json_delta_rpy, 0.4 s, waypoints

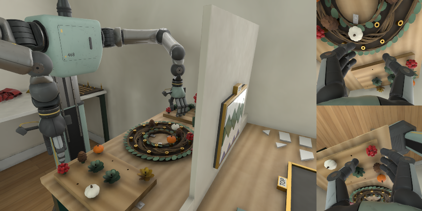R 368 -315 96, 0 0 -100, -94 34 0, 54, tips 0 -36 145, 23 35 147, 0 36 147, -23 35 147. L 548 260 98, 1 -1 -100, -88 48 -1, 66, tips 0 43 145, 23 -41 146, 0 -41 147, -23 -41 147. Base. Camera 947 -580 470, -49 80 -34, 85 53 0

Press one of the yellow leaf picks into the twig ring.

{"right": {"position": {"x": -3.0, "y": 3.8, "z": -17.2}, "rotation": {"roll": -0.1, "pitch": 0.0, "yaw": 0.0}, "thumb": {"thumb_x": 0.0, "thumb_y": -0.5, "thumb_z": 0.5}, "index": {"index_x": 0.0, "index_y": 0.3, "index_z": 0.3}, "middle": {"middle_x": 0.0, "middle_y": 0.1, "middle_z": -0.1}, "ring": {"ring_x": 0.0, "ring_y": -0.6, "ring_z": 0.3}}, "left": {"position": {"x": 29.3, "y": 157.3, "z": 3.1}, "rotation": {"roll": -0.1, "pitch": 0.1, "yaw": 0.0}, "thumb": {"thumb_x": 0.0, "thumb_y": -0.5, "thumb_z": -0.2}, "index": {"index_x": 0.0, "index_y": -0.4, "index_z": 0.0}, "middle": {"middle_x": 0.0, "middle_y": -0.2, "middle_z": 0.0}, "ring": {"ring_x": 0.0, "ring_y": -0.4, "ring_z": 0.0}}, "base": {"forward": 0.1, "left": 0.2, "turn_left": 0.0}}
